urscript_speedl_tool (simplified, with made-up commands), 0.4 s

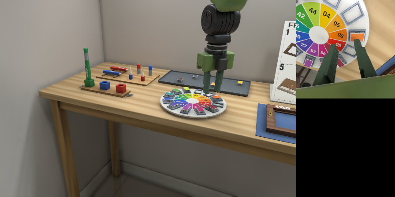R 218 316 744, 0 100 0, 94 0 33, 34. Base. Camera 361, 0 41 91, 100 0 0

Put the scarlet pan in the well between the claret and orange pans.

speedl(in_tool([0.199, 0.101, -0.003, 0.00, 0.01, 0.51]), a=5)
rq_move(172)
set_base([0.000, 0.000, 0.000])
